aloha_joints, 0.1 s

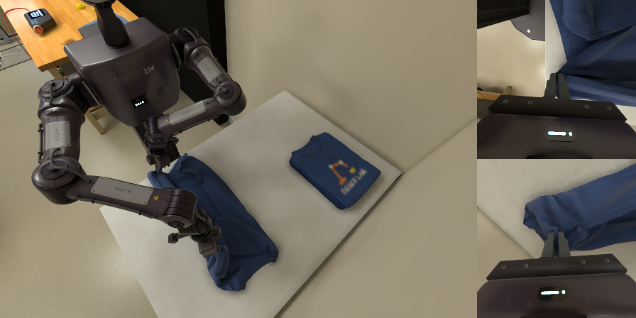R joints 92 22 -102 66 -66 1 68, 649 -118 142, 24 10 -97, -89 41 -17, 7. L joints 85 -4 -115 116 -55 -19 115, 197 -108 55, -7 -26 -96, 100 1 -7, 4. Torso joints 760. Base. Camera 819 -166 942, -41 35 -84, 65 76 0
[1.479, -0.063, -2.001, 2.033, -0.951, -0.325, 2.006, 0.03, 1.602, 0.392, -1.785, 1.147, -1.149, 0.015, 1.190, 0.07, 0.760, 0.000, 0.000, 0.000]

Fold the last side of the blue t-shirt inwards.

[1.477, -0.051, -2.010, 2.041, -0.944, -0.330, 1.998, 0.01, 1.580, 0.363, -1.794, 1.150, -1.102, -0.012, 1.302, 0.06, 0.759, 0.000, 0.000, 0.000]
